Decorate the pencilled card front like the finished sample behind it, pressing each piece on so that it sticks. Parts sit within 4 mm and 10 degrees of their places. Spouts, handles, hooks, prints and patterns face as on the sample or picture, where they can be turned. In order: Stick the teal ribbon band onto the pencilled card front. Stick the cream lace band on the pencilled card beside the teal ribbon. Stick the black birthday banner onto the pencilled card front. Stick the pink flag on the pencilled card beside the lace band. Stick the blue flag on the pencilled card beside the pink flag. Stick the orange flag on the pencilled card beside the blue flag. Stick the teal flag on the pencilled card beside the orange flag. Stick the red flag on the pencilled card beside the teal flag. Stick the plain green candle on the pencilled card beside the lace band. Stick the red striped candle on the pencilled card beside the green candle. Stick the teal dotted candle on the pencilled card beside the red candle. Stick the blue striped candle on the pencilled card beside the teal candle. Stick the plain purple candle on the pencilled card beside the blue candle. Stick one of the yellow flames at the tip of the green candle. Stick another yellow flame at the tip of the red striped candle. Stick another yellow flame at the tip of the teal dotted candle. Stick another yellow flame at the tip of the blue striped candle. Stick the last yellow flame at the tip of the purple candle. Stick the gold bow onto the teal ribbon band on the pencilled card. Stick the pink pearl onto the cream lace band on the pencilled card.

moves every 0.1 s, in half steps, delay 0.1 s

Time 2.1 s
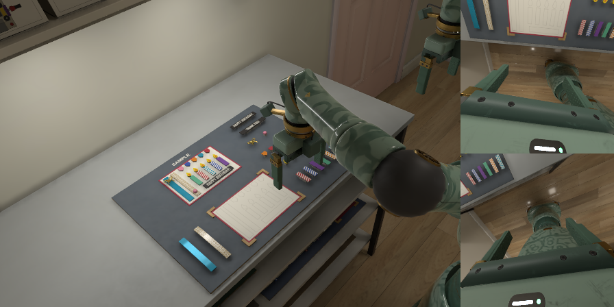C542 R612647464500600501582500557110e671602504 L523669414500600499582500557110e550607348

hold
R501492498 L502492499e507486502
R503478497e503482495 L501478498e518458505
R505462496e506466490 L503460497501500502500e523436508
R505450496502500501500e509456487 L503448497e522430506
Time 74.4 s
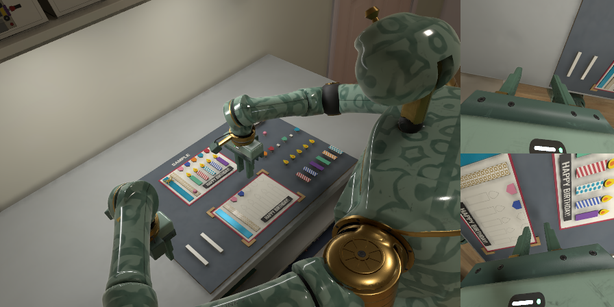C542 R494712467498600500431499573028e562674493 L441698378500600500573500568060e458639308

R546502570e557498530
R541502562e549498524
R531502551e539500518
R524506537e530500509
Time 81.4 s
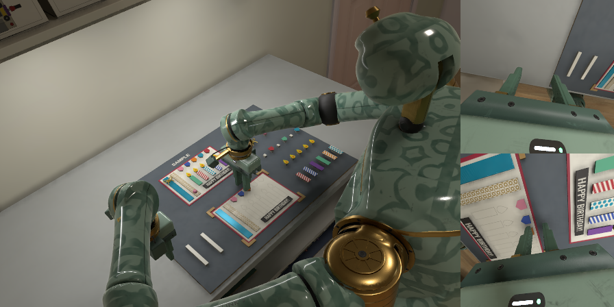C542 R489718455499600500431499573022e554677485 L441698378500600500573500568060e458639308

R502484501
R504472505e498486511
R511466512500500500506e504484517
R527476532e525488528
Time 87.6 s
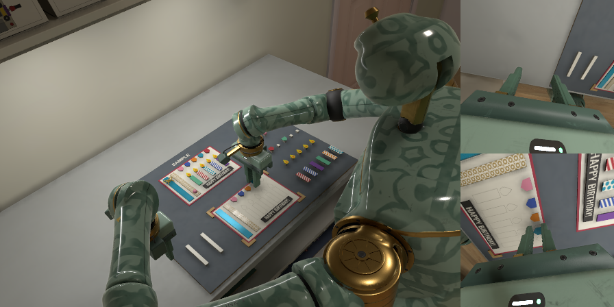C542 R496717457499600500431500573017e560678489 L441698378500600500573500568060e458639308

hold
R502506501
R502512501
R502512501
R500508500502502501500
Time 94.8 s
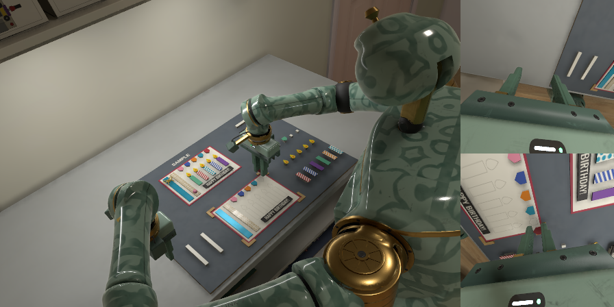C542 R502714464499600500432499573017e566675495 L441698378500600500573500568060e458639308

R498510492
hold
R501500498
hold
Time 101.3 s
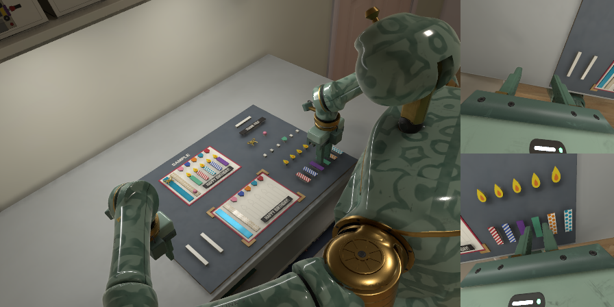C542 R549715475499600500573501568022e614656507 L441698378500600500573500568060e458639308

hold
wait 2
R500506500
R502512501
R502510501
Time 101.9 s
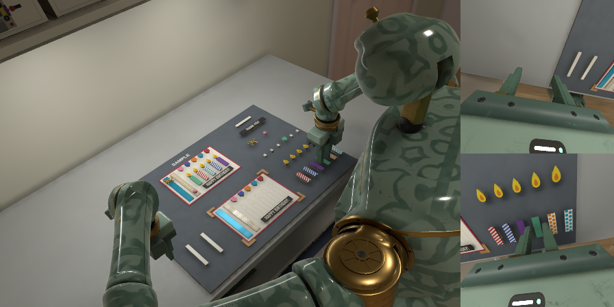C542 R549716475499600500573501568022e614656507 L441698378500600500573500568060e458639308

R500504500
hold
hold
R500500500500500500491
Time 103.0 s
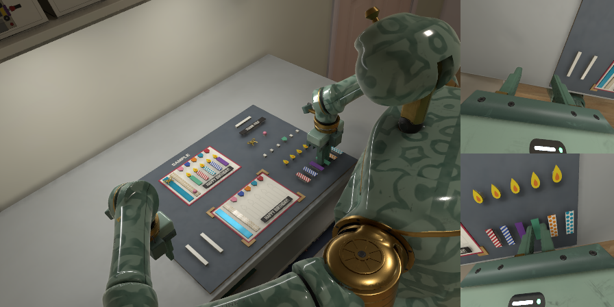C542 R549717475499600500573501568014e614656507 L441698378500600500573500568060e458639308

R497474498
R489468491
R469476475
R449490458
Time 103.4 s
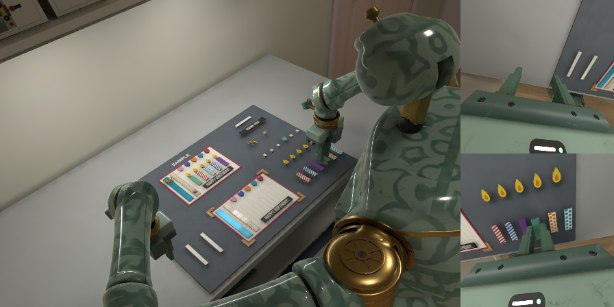C542 R547712474499600500573501568014e610657508 L441698378500600500573500568060e458639308

R431500444
R422504436e384550485
R420506432e382542477
R418506431e385532469
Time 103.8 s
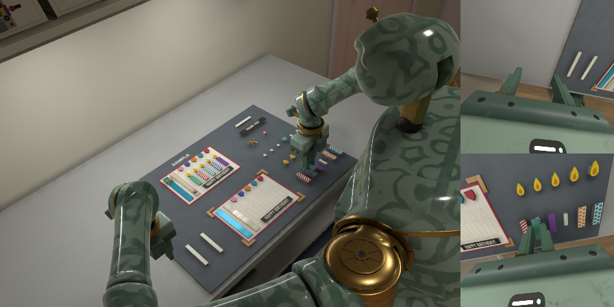C542 R532712462499600500573500568014e586667505 L441698378500600499573500568060e458639308

R418504431e389522462
R420504432e397516457
R422504433e403514452
R422504433e411512445
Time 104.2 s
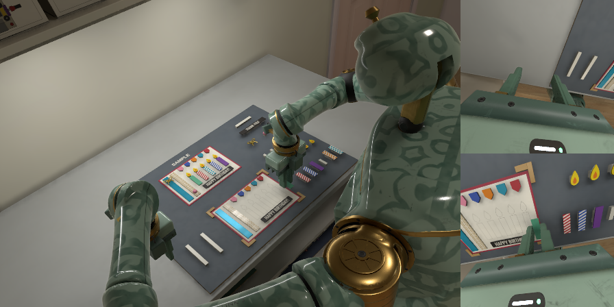C542 R517713449500600500573500568014e568670499 L441698378500600499573500568060e458639308

R427504439e423508446
R436504445e436506447
R447506457e453506455
R461506468e468508465
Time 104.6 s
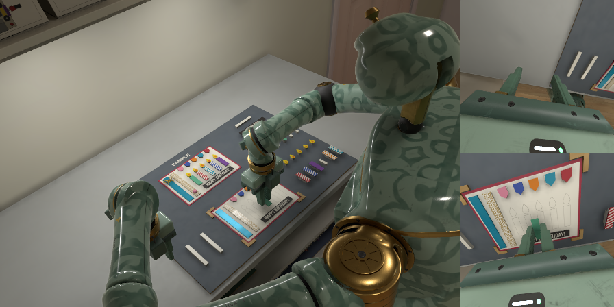C542 R500714435500600500573500568014e548671485 L441698378500600500573500568060e458639308

R475510479
R485512486
R494508494
R498504499
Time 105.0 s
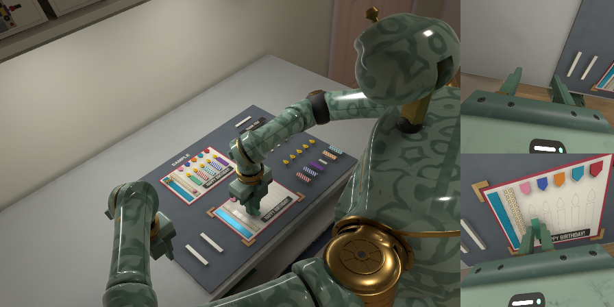C542 R495716431499600500573500568014e545673481 L441698378500600500573500568060e458639308

R500502500
hold
hold
hold
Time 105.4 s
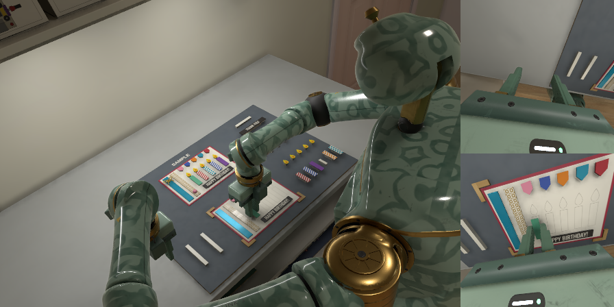C542 R494717430499600500573501568014e545674481 L441698378500600500573500568060e458639308

R502506501
R502512501500498500500
R500510500
R500506500
R500504500
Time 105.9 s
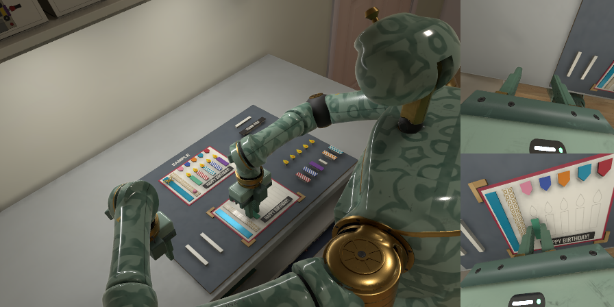C542 R494719430499600500573501569014e546675480 L441698378500600500573500568060e458639308

hold
hold
R500500500
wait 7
R500500500500500500503
hold
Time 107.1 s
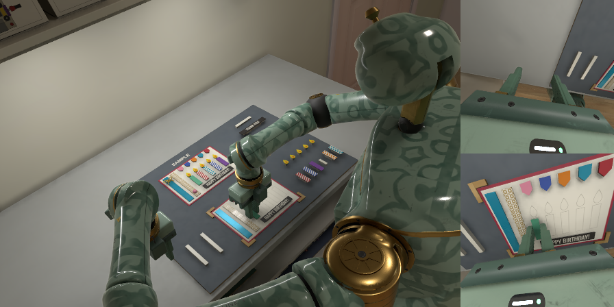C542 R494719431499600500573501569017e546675480 L441698378500600500573500568060e458639308

hold
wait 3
R503490499
R503484502
R511488509
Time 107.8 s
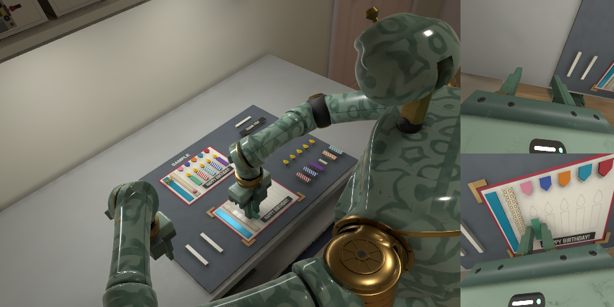C542 R494718431499600500572501569017e546674481 L441698378500600500573500568060e458639308

R516496515
R512502510
R507506504
R503510499
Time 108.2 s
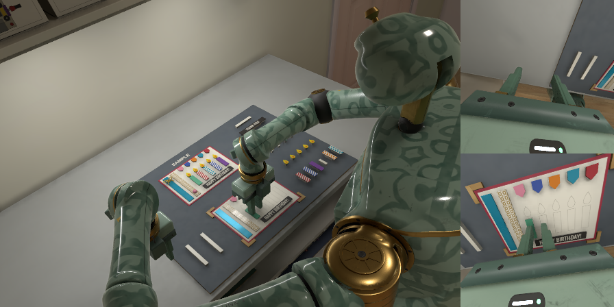C542 R497717433499600500573501569017e548673483 L441698378500600500573500568060e458639308

R500510500
R500510500
hold
hold
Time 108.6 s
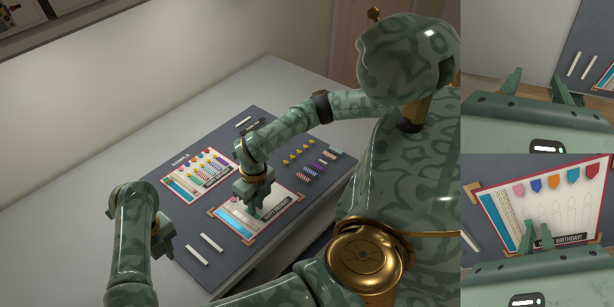C542 R497718433499600500572501569017e548674483 L442698378500600500573500568060e458639308

R500498500
R502486501
R503472502
R512466508500500500504
R531476522e520488527
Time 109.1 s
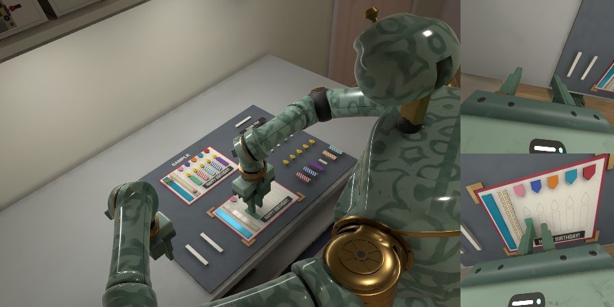C542 R497715433499600500572501569017e547671484 L441698378500600500573500568060e458639308

R550490537e544498538
R566498549e562500547
R573500556e576496551
R578502557e585496550
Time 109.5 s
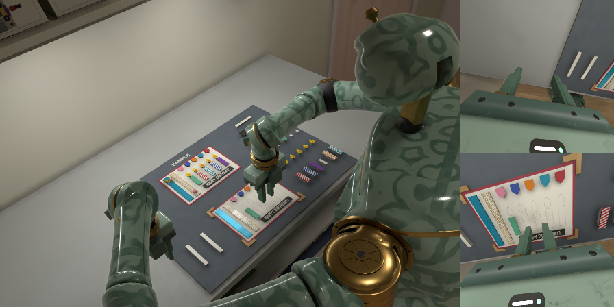C542 R506712440499600500573501569021e556670492 L441698378500600500573500568060e458639308

R578502557e589496543
R572502554e586494536
R564502548e579490529
R552504538e566492519
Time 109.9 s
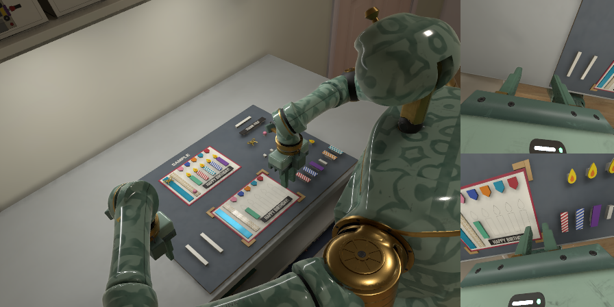C542 R524713453499600500572501569021e579668503 L441698378500600500573500568060e458639308

R539506528
R526508519
R516510512
R508510505
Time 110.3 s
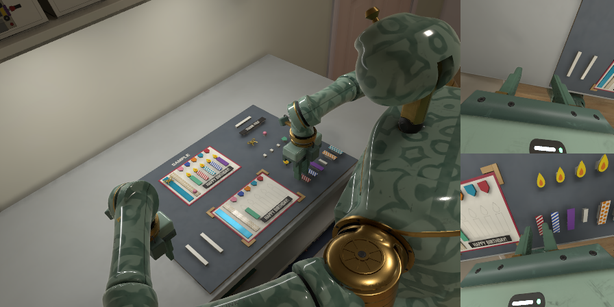C542 R531714459499600500572501569021e587668505 L441698378500600500573500568060e458639308

hold
hold
R500500500
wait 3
R501506498
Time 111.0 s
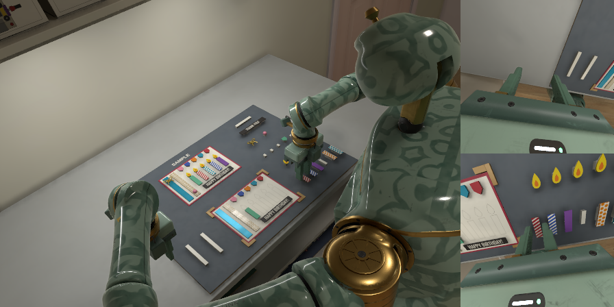C542 R532715460499600500572501569021e588668505 L441698378500600500573500568060e458639308

R502512501
R502510501
hold
hold
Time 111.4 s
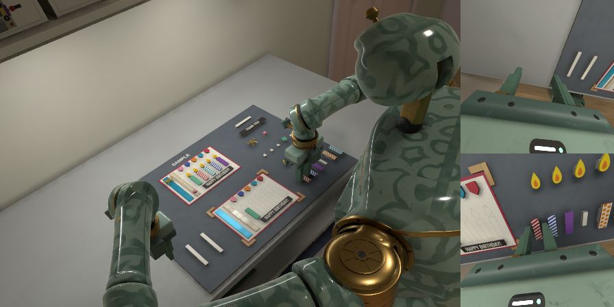C542 R532717460499600500572501569021e589669504 L441698378500600500573500568060e458639308

R501500498500502500492
hold
R500500500
hold
hold
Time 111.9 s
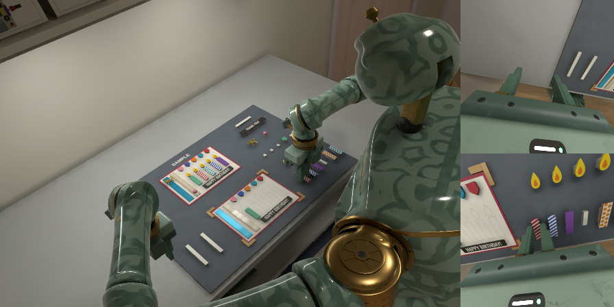C542 R532717460499600500573501568014e589669504 L441698378500600500573500568060e458639308

R500494500
R500484500
R498474496
R493470493
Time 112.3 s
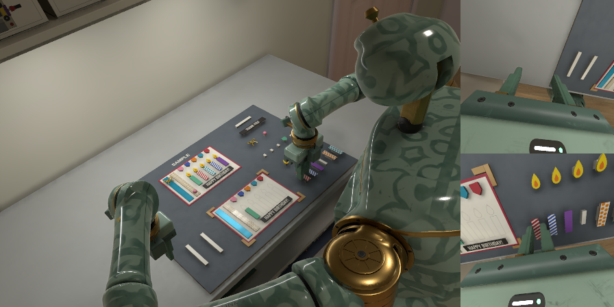C542 R532714459499600500573501568014e588667505 L441698378500600500573500568060e458639308

R474480481
R455492466
R439500454e417516473
R432504447e414520464
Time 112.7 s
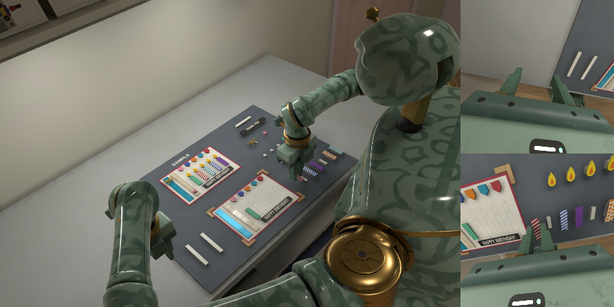C542 R525712454500600500573500568014e580667504 L441698378500600499573500568060e458639308

R429508445e416516458
R430508446e422512455
R436506452501498503500e431510456
R443506456e442510458
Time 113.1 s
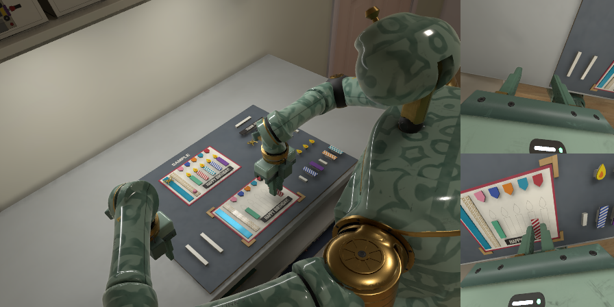C542 R508714442500600500573500569014e558670493 L441698378500600500573500568060e458639308

R453506465e454508464
R465506473e469508471
R478510483e482510479
R488512490e493512486
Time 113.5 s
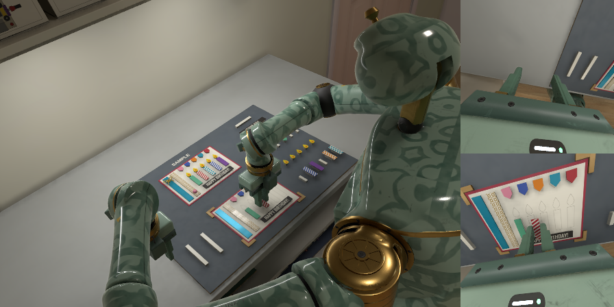C542 R501715436499600500573500569014e551672488 L441698378500600500573500568060e458639308

R494508494500500500500e498510492
R498504499
R500502500
hold
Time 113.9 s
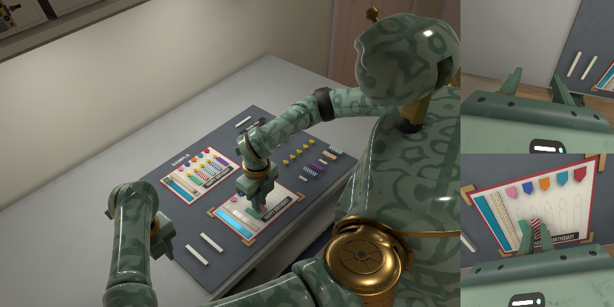C542 R499717435500600500573500569014e550674485 L441698378500600500573500568060e458639308

hold
R502506501
R502510501
R502510501
R500506500
